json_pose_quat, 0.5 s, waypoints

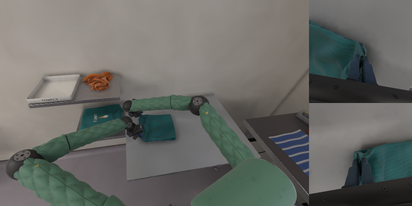R 871 249 62, 32 -39 -87, 2 -91 41, 7. L 662 249 58, 7 -44 -89, -2 89 -45, 7. Base. Camera 33 227 966, 73 -9 -67, -10 -99 2
{"right": {"position": [0.871, 0.249, 0.062], "rotation": [0.208, 0.965, 0.042, 0.155], "gripper": 0.007}, "left": {"position": [0.662, 0.249, 0.058], "rotation": [0.031, -0.017, 0.973, -0.229], "gripper": 0.007}, "base": [0.000, 0.000, 0.000]}

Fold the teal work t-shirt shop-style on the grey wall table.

{"right": {"position": [0.871, 0.233, 0.098], "rotation": [0.176, 0.971, 0.037, 0.155], "gripper": 0.008}, "left": {"position": [0.661, 0.234, 0.095], "rotation": [0.031, -0.017, 0.976, -0.214]}, "base": [0.000, 0.000, -0.001]}
